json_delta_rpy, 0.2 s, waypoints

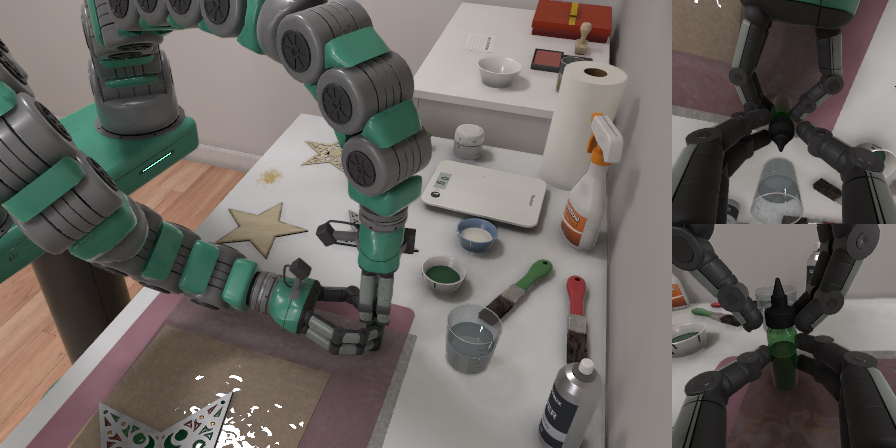R 727 -51 42, 96 24 -17, 24 -97 0, 19, tips 0 -19 145, 12 17 147, -12 18 146. L 732 -46 86, 0 0 -100, -32 95 0, 23, tips 0 21 145, 12 -20 147, -12 -19 147. Camera 964 -598 678, -38 70 -61, 88 48 0

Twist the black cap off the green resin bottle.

{"right": {"position": {"x": 0.0, "y": -0.3, "z": -0.8}, "rotation": {"roll": 0.0, "pitch": 0.1, "yaw": 0.0}, "grip": 0.04, "thumb": {"thumb_x": 0.0, "thumb_y": 21.1, "thumb_z": -9.4}, "index": {"index_x": 0.0, "index_y": -18.2, "index_z": -7.6}, "middle": {"middle_x": 0.0, "middle_y": -18.6, "middle_z": -7.6}}, "left": {"position": {"x": 0.0, "y": 0.1, "z": -0.9}, "rotation": {"roll": 0.0, "pitch": 0.0, "yaw": 0.1}, "grip": 0.11, "thumb": {"thumb_x": 0.0, "thumb_y": -6.0, "thumb_z": 0.0}, "index": {"index_x": 0.0, "index_y": 6.0, "index_z": 0.0}, "middle": {"middle_x": 0.0, "middle_y": 2.9, "middle_z": -0.1}}}
